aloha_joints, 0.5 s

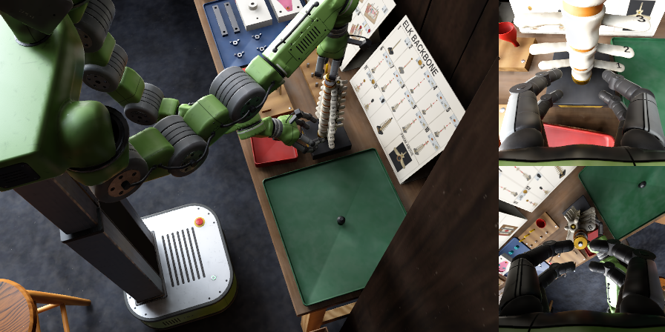R joints -23 56 31 27 63 -151 -149, 632 43 1179, 0 0 -100, -57 -82 0, 20, tips 18 -18 131, 18 18 131, -18 18 131, -18 -18 131. L joints -26 -5 15 77 135 48 -61, 602 41 879, 81 0 -59, 0 -100 0, 60, tips 18 38 147, 18 -38 147, -18 -39 146, -18 37 146. Torso joints 817. Base. Camera 270 -706 2196, 7 47 -88, 96 -28 -7
[-0.454, -0.079, 0.265, 1.339, 2.358, 0.838, -1.067, 0.47, 0.018, 0.038, 0.147, 0.018, -0.038, 0.147, -0.018, -0.039, 0.146, -0.018, 0.037, 0.146, -0.409, 0.984, 0.542, 0.464, 1.094, -2.637, -2.598, 0.16, 0.018, -0.018, 0.131, 0.018, 0.018, 0.131, -0.018, 0.018, 0.131, -0.018, -0.018, 0.131, 0.817, 0.000, 0.000, 0.000]

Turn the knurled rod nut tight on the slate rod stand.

[-0.446, -0.063, 0.246, 1.308, 2.366, 0.813, -1.055, 0.48, 0.018, 0.038, 0.147, 0.018, -0.038, 0.147, -0.018, -0.036, 0.148, -0.018, 0.040, 0.148, -0.409, 0.993, 0.480, 0.508, 1.080, -2.620, -2.717, 0.16, 0.018, -0.018, 0.131, 0.018, 0.018, 0.131, -0.018, 0.018, 0.131, -0.018, -0.018, 0.131, 0.816, 0.000, 0.000, 0.000]
